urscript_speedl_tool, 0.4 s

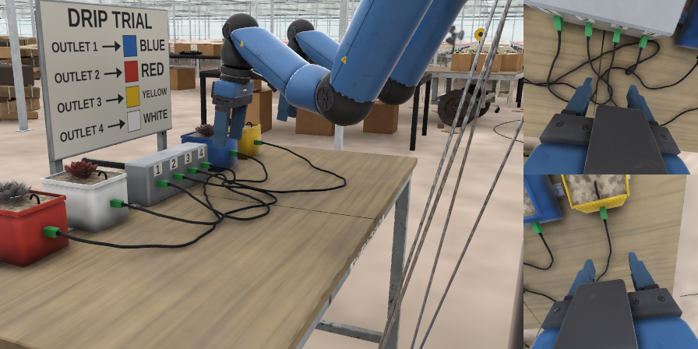R 73 212 1481, -15 99 7, 40 -1 92, 62. L -72 212 1140, -14 99 7, 40 0 91, 64. Base. Camera 1144, 0 25 97, 100 -1 0

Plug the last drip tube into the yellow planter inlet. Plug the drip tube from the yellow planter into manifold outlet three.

speedl(in_tool([-0.074, 0.001, -0.070, -0.08, 0.17, 0.01]), a=5) # right
rq_move(64) # right
speedl(in_tool([-0.076, 0.001, -0.070, -0.07, 0.14, -0.01]), a=5) # left
rq_move(64) # left
set_base([0.000, 0.000, 0.000])
